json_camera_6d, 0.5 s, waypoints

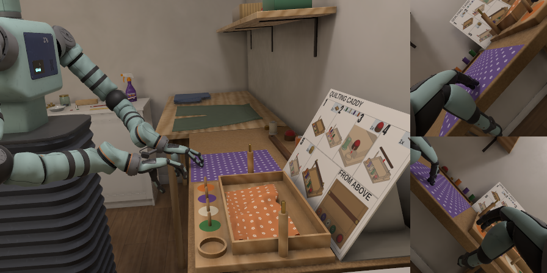R -94 136 945, 55 77 32, 82 -57 -2, 64, tips 13 1 104, 18 78 105, 3 78 105. L -57 116 1132, 41 88 24, -91 38 18, 81, tips 12 7 104, 18 -87 105, 4 -88 105. Base. Camera 424, -7 -96 -29
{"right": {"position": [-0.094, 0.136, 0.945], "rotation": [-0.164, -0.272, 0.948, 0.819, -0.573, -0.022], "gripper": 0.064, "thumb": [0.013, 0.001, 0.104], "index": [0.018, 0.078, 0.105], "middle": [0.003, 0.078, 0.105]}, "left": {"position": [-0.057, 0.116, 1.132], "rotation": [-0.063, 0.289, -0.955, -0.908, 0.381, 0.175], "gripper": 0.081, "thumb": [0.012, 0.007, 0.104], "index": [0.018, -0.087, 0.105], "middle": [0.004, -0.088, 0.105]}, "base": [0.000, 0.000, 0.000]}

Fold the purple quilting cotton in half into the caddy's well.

{"right": {"position": [-0.094, 0.136, 0.945], "rotation": [-0.164, -0.272, 0.948, 0.820, -0.572, -0.022], "gripper": 0.064, "thumb": [0.013, 0.001, 0.104], "index": [0.018, 0.077, 0.105], "middle": [0.003, 0.078, 0.105]}, "left": {"position": [-0.079, 0.121, 1.132], "rotation": [-0.056, 0.289, -0.956, -0.917, 0.363, 0.164], "gripper": 0.067, "thumb": [0.012, 0.007, 0.104], "index": [0.018, -0.081, 0.106], "middle": [0.004, -0.079, 0.106]}, "base": [0.000, 0.000, 0.000]}
